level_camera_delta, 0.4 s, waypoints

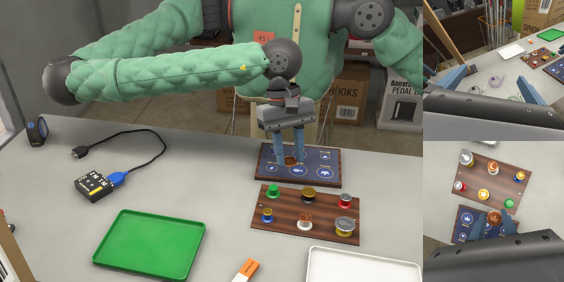R 136 561 697, 10 94 -32, -96 1 -28, 33. L 556 404 664, -54 39 -75, -65 37 66, 110. Camera 642, -3 59 81, 100 6 0

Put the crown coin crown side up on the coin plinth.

R458526490500507501490 L500500499
